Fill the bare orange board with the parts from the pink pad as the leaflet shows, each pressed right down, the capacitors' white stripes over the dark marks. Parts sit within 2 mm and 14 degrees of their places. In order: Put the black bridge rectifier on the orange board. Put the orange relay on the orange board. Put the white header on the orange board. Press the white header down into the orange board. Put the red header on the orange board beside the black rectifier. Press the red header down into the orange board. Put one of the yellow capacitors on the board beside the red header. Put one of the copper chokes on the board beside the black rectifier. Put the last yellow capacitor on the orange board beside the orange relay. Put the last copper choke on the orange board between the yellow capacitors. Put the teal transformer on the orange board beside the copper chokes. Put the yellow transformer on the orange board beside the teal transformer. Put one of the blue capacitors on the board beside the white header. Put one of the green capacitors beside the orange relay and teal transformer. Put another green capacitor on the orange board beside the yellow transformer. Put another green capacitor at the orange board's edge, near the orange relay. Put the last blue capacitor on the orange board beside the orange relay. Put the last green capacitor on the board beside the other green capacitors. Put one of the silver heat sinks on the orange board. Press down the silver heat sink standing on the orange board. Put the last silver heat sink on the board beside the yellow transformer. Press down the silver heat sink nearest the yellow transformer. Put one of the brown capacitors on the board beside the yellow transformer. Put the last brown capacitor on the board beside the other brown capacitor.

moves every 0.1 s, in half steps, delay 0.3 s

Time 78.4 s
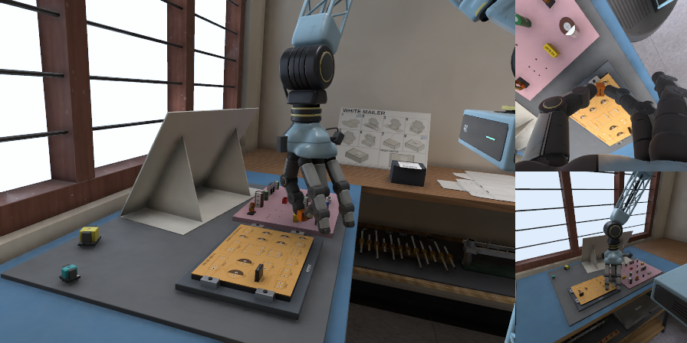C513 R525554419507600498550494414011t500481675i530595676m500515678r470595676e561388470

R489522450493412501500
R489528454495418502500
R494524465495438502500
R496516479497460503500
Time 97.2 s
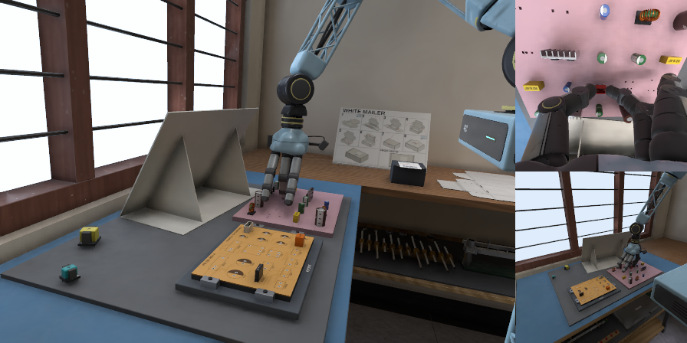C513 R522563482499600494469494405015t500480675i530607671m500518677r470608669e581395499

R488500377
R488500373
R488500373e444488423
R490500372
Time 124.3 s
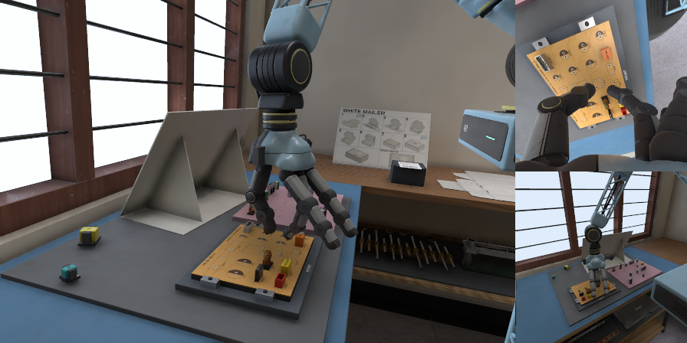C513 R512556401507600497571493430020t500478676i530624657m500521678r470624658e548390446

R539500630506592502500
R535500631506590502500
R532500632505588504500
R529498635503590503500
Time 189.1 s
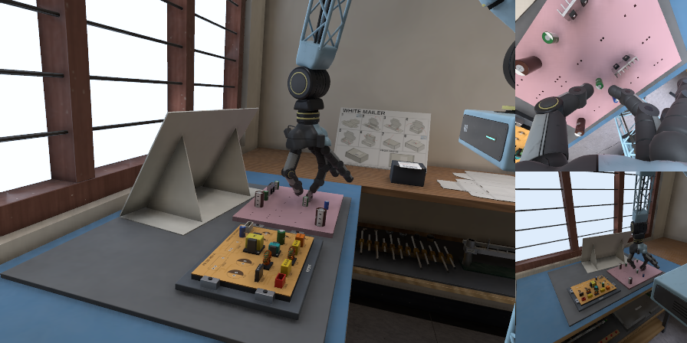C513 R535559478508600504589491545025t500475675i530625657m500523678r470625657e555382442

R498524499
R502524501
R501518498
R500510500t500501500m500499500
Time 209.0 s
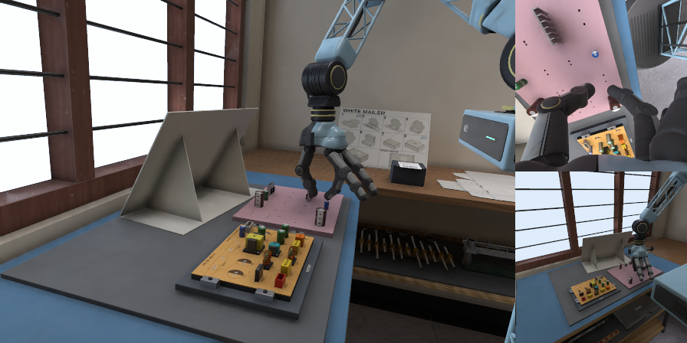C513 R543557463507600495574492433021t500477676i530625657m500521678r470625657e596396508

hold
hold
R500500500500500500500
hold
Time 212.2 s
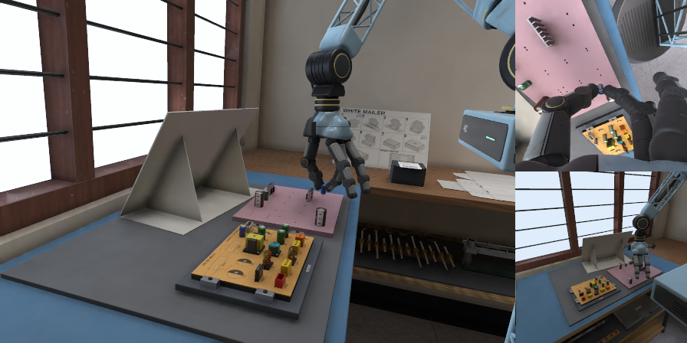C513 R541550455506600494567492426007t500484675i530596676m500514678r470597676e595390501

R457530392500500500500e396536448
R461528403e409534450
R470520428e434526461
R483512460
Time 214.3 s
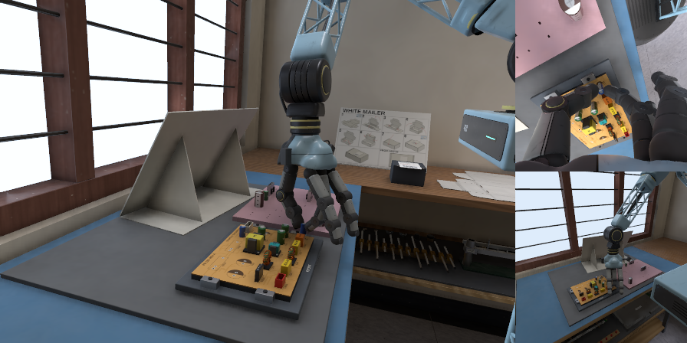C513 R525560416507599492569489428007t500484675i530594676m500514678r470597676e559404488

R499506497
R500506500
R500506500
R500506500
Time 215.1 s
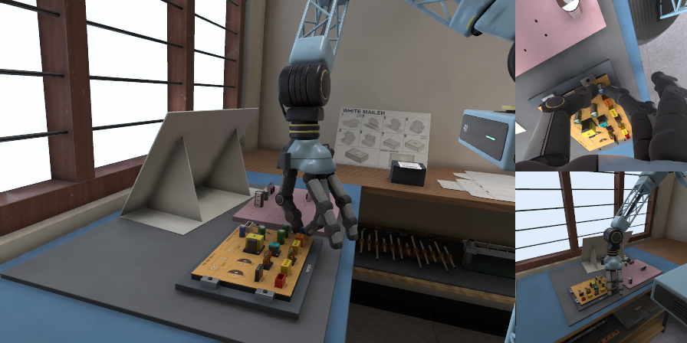C513 R525562416507599492569489428007t500484675i530594676m500514678r470597676e557405487

R500504500
hold
R500498500t500506498m500491497
Rt500502499m500497499
Rt500499500m500501500
hold
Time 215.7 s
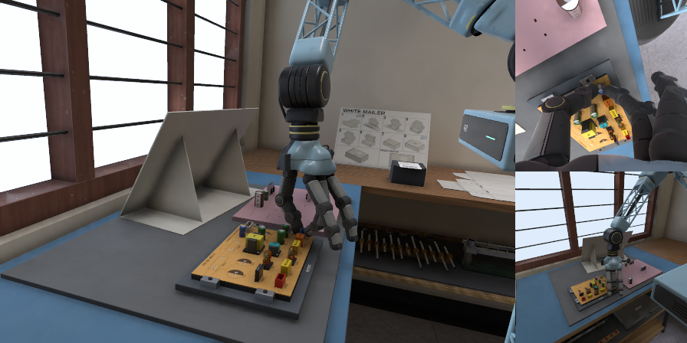C513 R525563416507599492569489428007t500484675i530594676m500514678r470597676e557406487

Rt500499500
Rt500499500m500501500
Rt500497500m500503500
Rt500496500m500504500
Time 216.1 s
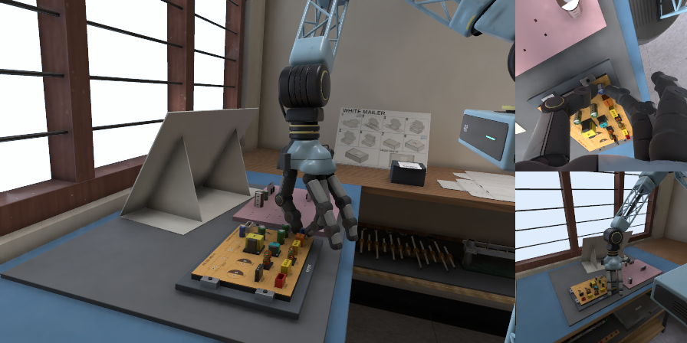C513 R525563416507599492569489428010t500483676i530594676m500516678r470597676e557405487

Rt500497500i500506497m500502500r500505497
Ri500518491m500501500r500515491
R500498500i500520489r500520487
R500490500i500519488
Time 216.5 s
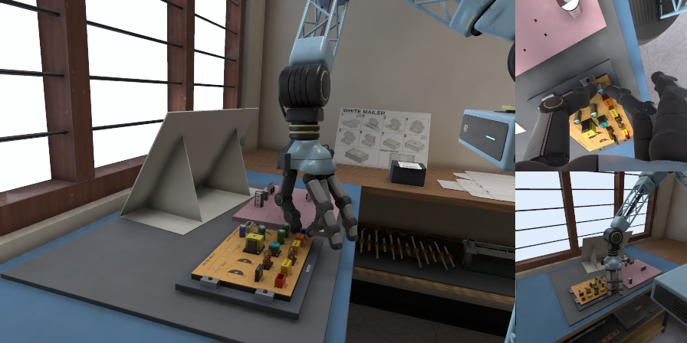C513 R525563416507599492569489428015t500480676i530594676m500518678r470597676e557405487

R501480503500502500500i500513490r500513490
R498466514500510500500i500510492m500501500r500509493
R493456532503522499500t500498500m500502500
R485460561504544500500t500496500i500503497m500504500r500503497e556462518
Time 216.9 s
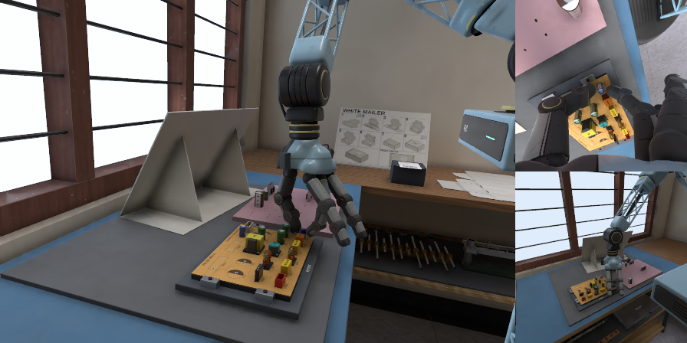C513 R525562416507599491569489428017t500479676i530614666m500519678r470615665e558405487

R481472583504564500500i500501499m500503500
R478486602504576500500i500501499r500501499
R475494607504578500500i500504496
R475498607504580500500i500503497
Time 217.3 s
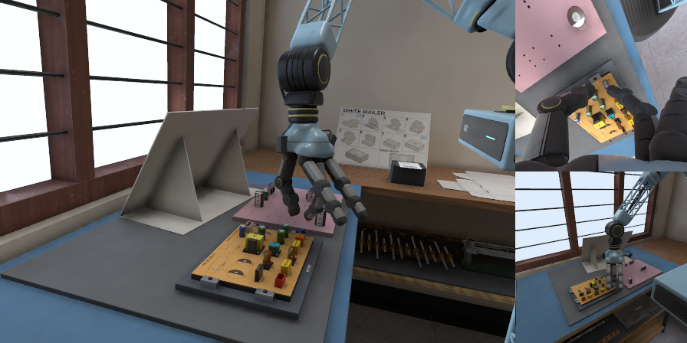C513 R523554422506600492556490418020t500477676i530624658m500521678r470624658e565398489

R475500607504580500500i500503497
R475500607503580499500i500504497e526488509
R474500606502580501500e523494512
R475504609502580501500i500502498e518498510
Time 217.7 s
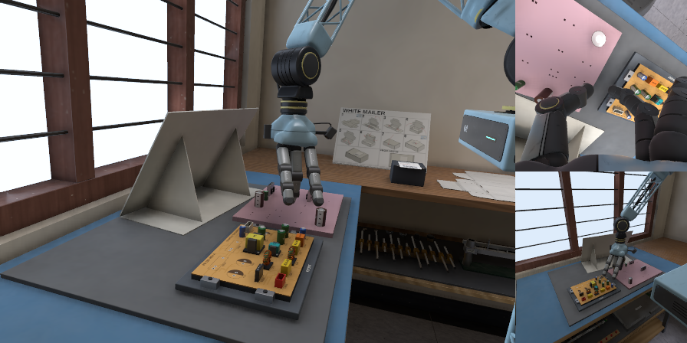C513 R518552443502600493505493400025t500475676i530622659m500523678r470625657e575393491

R475512607502580501500e508502508
R477524603501576503500e496510509
R478532597501570503500e489516510
R483528573501554503500e488516508
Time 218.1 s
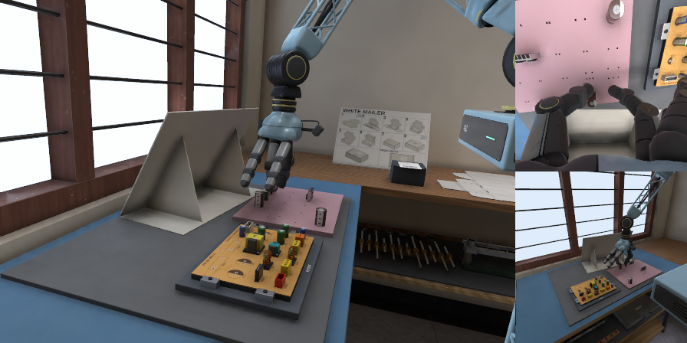C513 R513553465498600494450494414025t500475676i530625657m500523678r470625657e580391494

R488520547501536503500
R495508522502516501500
hold
R498500499500500500500
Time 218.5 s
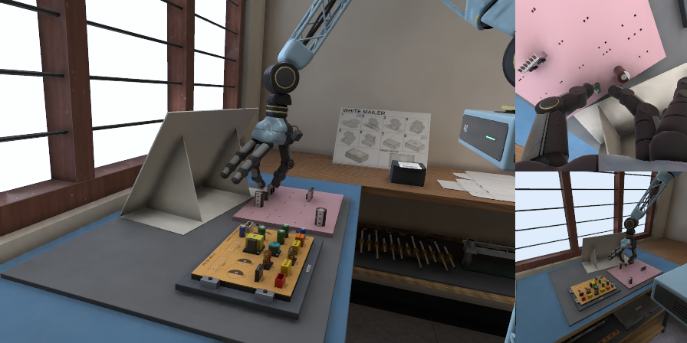C513 R509558484495600495415493448025t500475676i530625657m500523678r470625657e579395496

hold
hold
R502508496501500503500
R501518494
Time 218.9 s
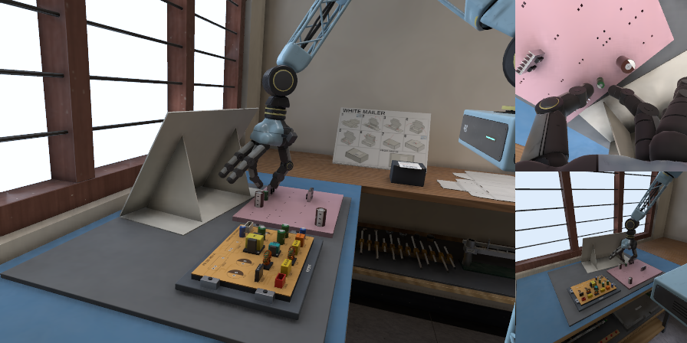C513 R508559487494600496411493455025t500475676i530625657m500523678r470625657e578395497

R500524496
R500524500
R502518501
R501512498t500502500m500498500
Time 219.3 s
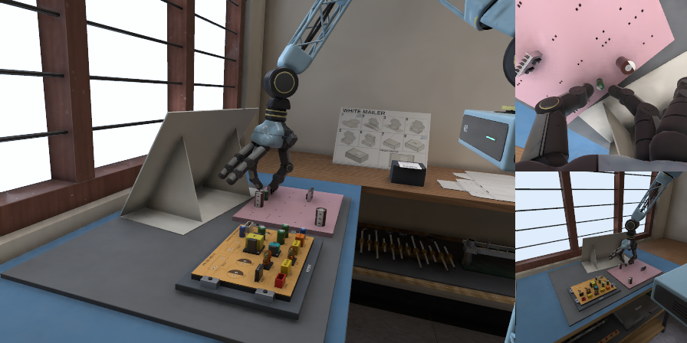C513 R508560486493600496411492455025t500475676i530625657m500523678r470625657e577396496

Rt500505500m500495500
Rm500495500
Rt500505500m500495500
Rt500502499m500497499
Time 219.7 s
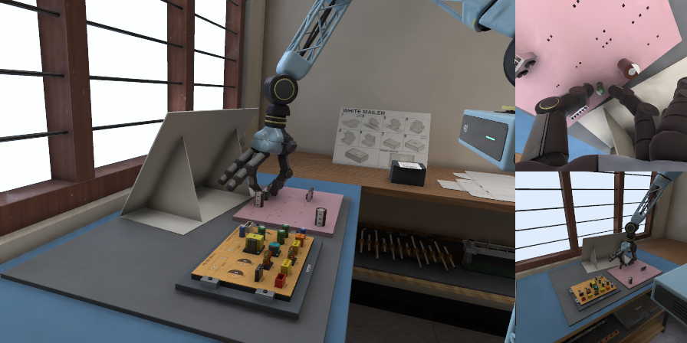C513 R508565486493600496411492455024t500475676i530625657m500523678r470625657e574398496

Rt500505498i500496503m500492497r500496503
Rt500501500i500499500m500499500r500500501
Rt500503499i500499501m500495498r500499501
Rt500507498i500496504m500490497r500495504
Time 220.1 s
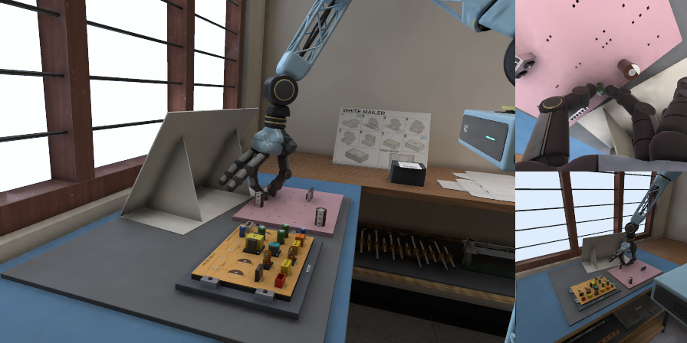C513 R508565486493600496411492455014t500480676i530625657m500518678r470625657e574398496

Rt500509497i500493506m500486495r500492506
Rt500509497i500492506r500492506
R500496500t500509497i500492506r500492506
R500490500i500492505r500492505
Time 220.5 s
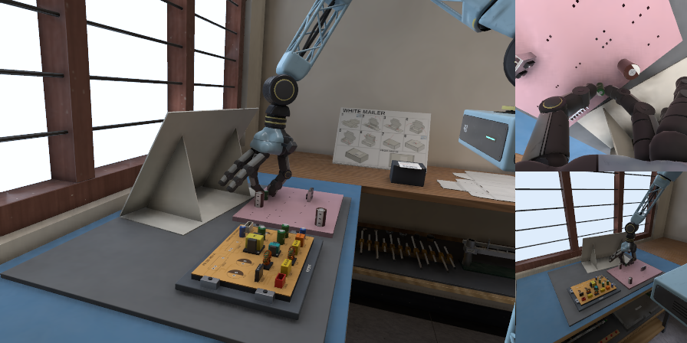C513 R508565486493600496411492455011t500481675i530623659m500516677r470622659e574398496

R500480500i500492505r500492505
R501468498i500492505r500492505
R501448483t500508497i500492505r500493504
R500434465i500492505m500488495r500493504
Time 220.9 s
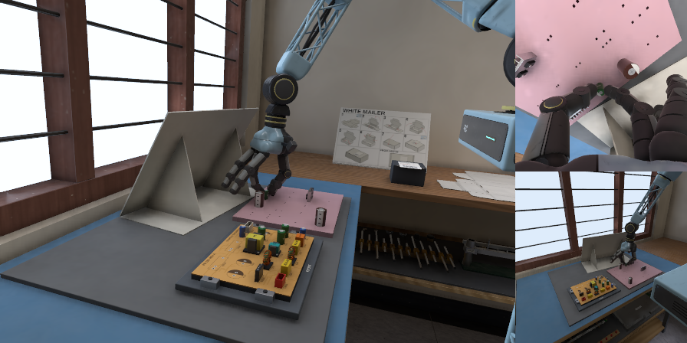C513 R508564486493600496411492455010t500482675i530612667m500515677r470612667e575398496

R499438432i500491504r500493504
R497458405i500494503r500494503
R497480385i500495502r500494503e475470437
R498494379e464478437
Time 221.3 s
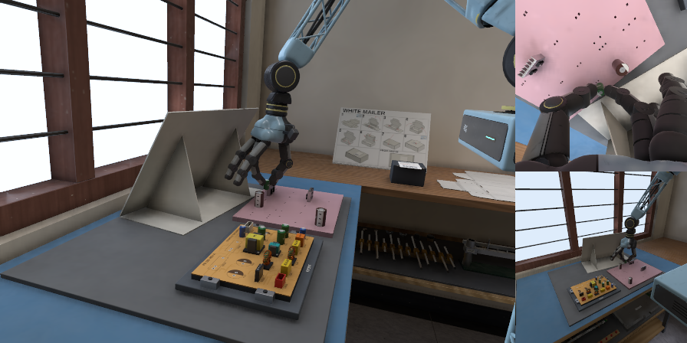C513 R508555483493600496411492455010t500482675i530603673m500515677r470603672e579391493

R500504378
R498510379
R500520384e449502437
R497526390e446508439
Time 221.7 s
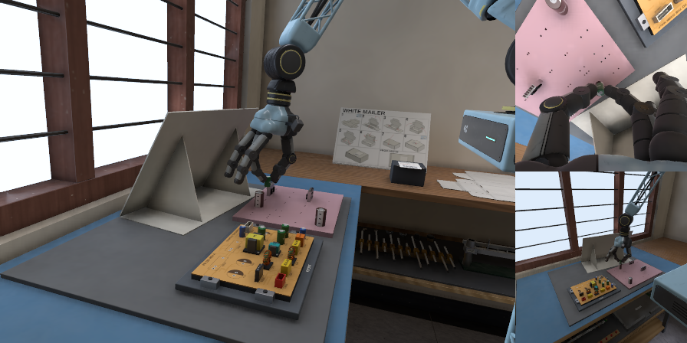C513 R508549462493600497411492455010t500482675i530596676m500515677r470596675e575384480

R499532397
R498532399
R500528410
R500518435
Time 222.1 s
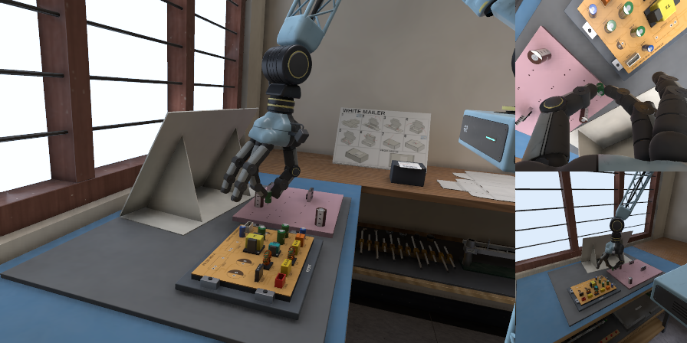C513 R508552441493600497411493455010t500482675i530595676m500515677r470595676e564383466

R501510463
R500504485
hold
hold
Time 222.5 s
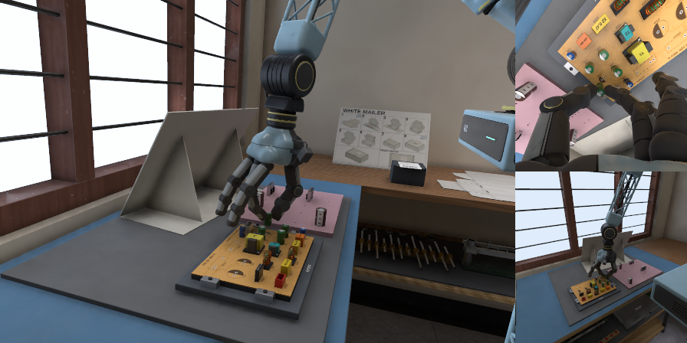C513 R507558420494600497411493455010t500482675i530595676m500515677r470595676e554385451

hold
R500502500499496502500
R500504500499494506500
R499504502
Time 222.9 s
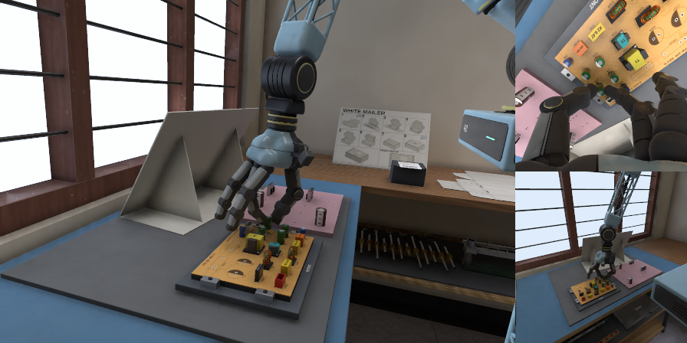C513 R507559418493600496411492455010t500482675i530595676m500515677r470595676e554385449

R500502500
hold
hold
hold
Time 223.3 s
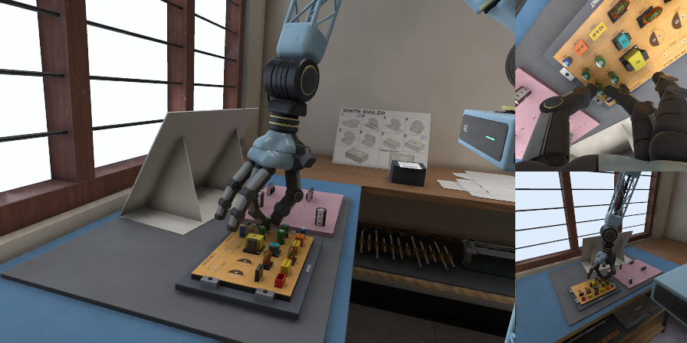C513 R507560418491599496413490452010t500482675i530595676m500515677r470595676e553385447

hold
hold
R499502502
hold
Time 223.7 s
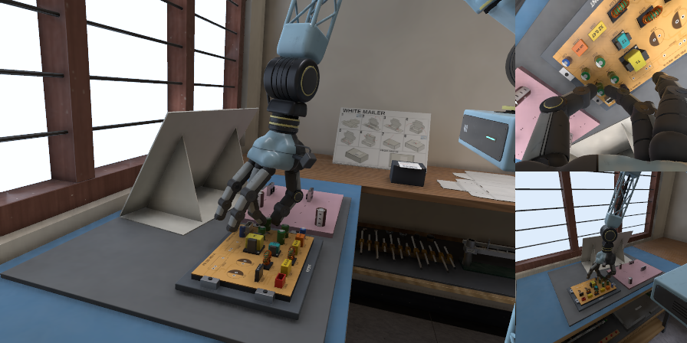C513 R507560419491599496413490452010t500482675i530595676m500515677r470595676e553385447

R497504501
R499504502
R500508500
R500508500
hold
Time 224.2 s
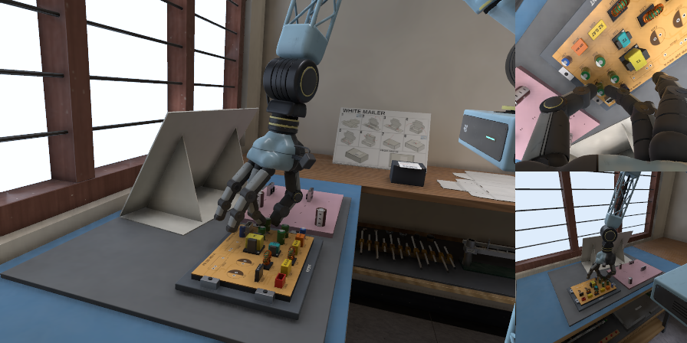C513 R507560419491599496413490452010t500482675i530595676m500515677r470595676e553385447

R500502500
hold
hold
R500504500
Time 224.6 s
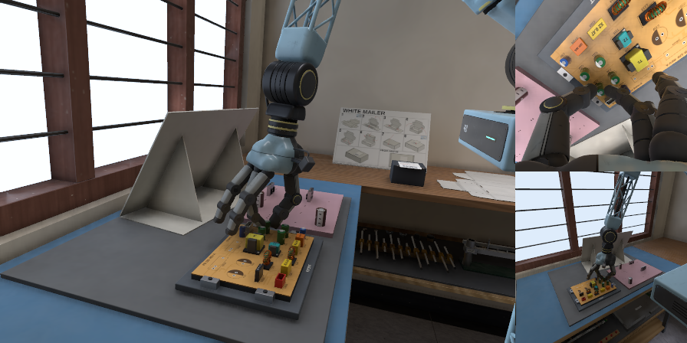C513 R507562419491599496413490452010t500482675i530595676m500515677r470595676e552386446

R500508500
R500504500
Rt500506498m500491497
Rt500502499m500497499
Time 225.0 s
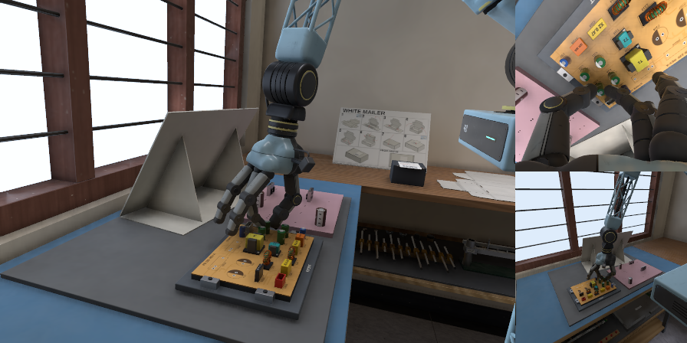C513 R507562419491599496413490452010t500482675i530595676m500515677r470595676e551386446

R500500500t500499500m500500501
Rm500501500
Rt500499500
Rt500499500m500501499
Rt500497500m500502500
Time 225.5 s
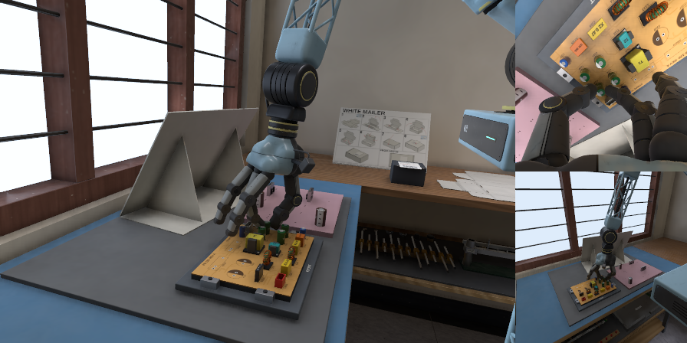C513 R507562419491599496413490452012t500481675i530595676m500517678r470595676e551386445

Rt500495500m500504500
Rt500496500i500502499r500502499
Ri500514492m500503500r500514493
R500498500t500501501i500529481m500499501r500529481
R500488500t500501500i500526483m500498500r500525483
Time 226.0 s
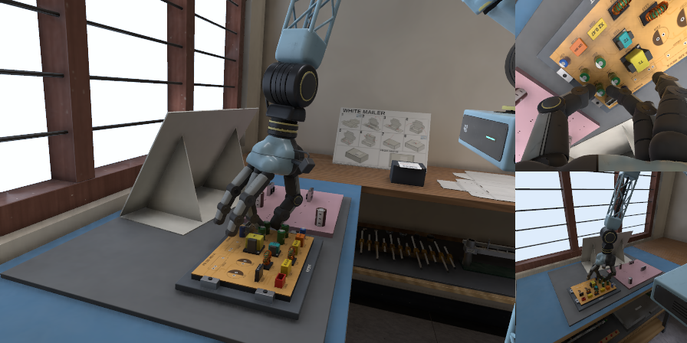C513 R507562419491599496413490452017t500478675i530595676m500519678r470595676e551386445

R503472503t500504499i500513491m500493498r500512491
R511450516500506500500t500502500i500505496m500499500r500506495
R521432531500516500500t500502499i500501499m500496499r500502499
R536422557499530497500t500500501i500502498m500502501r500503498
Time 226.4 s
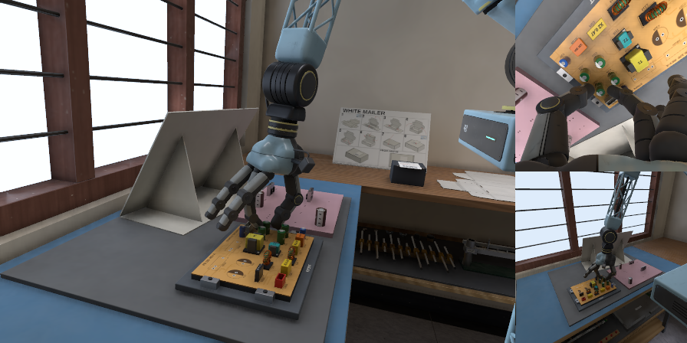C513 R507561419491599496413490452020t500477676i530619661m500520678r470619662e552386446

R552424581499540497500e600444546
R559440600499548497500t500500501e598450540
R561460605499552497500e583462529
R556480607499554497500e562476527
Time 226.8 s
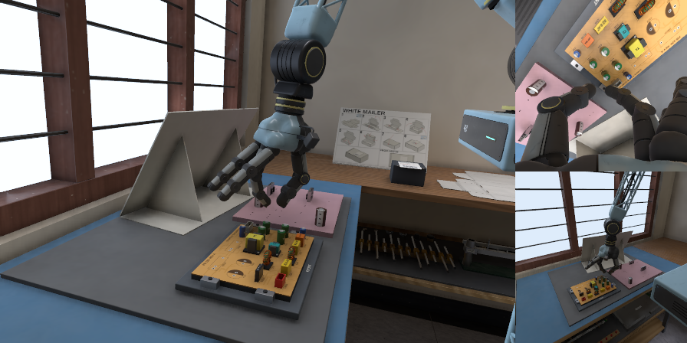C513 R511549425490600497408490462015t500479675i530624658m500517677r470625657e565377451

R549494613499552497500
R543500617500550500500
R533500619500546500500
R518498619500532500500
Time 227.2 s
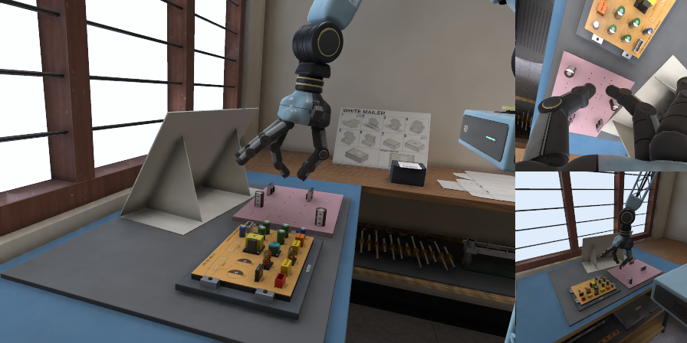C513 R522540445491600500400491497017t500478676i530624657m500519678r470625657e582368457

R501502623501518498500
R479510619501508498500
R457520610
R435538594502500501500e465558570
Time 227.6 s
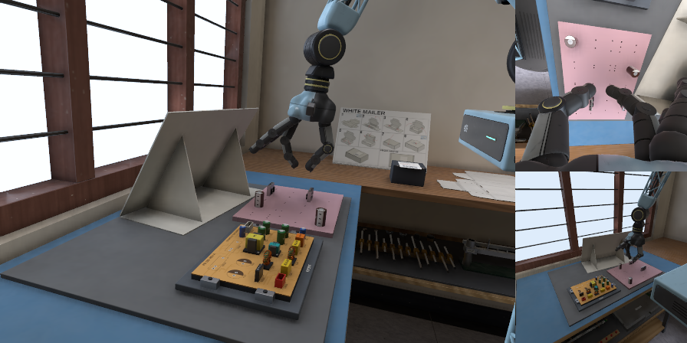C513 R529539469491600502404491527017t500479676i530624657m500519678r470625657e589368466

R425556579e446568564
R434566552e437568545
R454564530e441556527
R476548511e457536510
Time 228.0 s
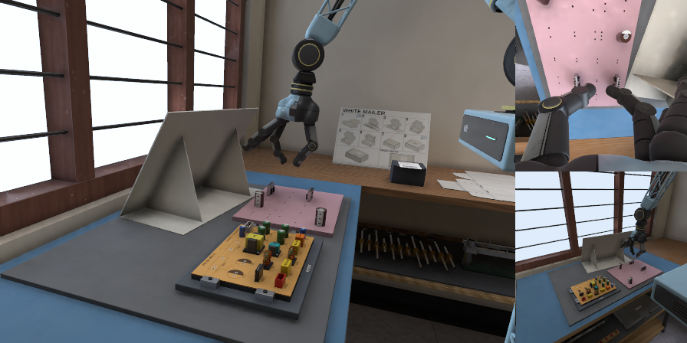C513 R522543492492600501405492531017t500479676i530624657m500519678r470625657e588377481

R490530502e471518501
R499514497e485506494
Re493500495
R499500497
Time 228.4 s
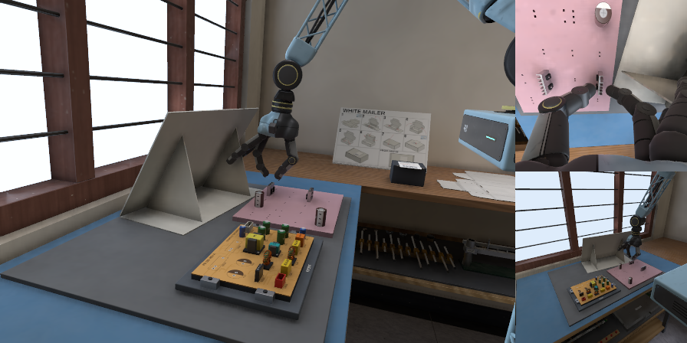C513 R511556500492600502405492531017t500479676i530624657m500519678r470625657e578389489

hold
hold
hold
R503510499
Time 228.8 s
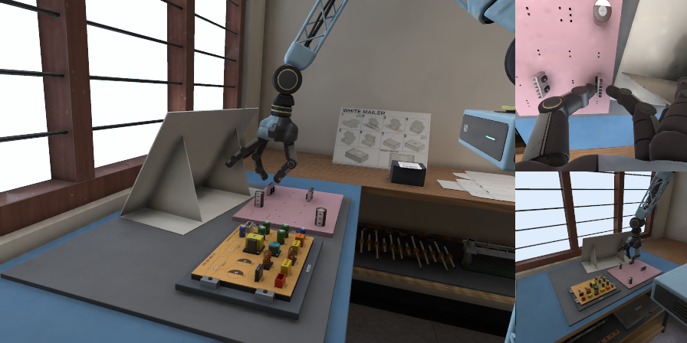C513 R511558500491600502405491531017t500479676i530624657m500519678r470625657e576389488

R503518499
R501526498
R500524500
R500518500
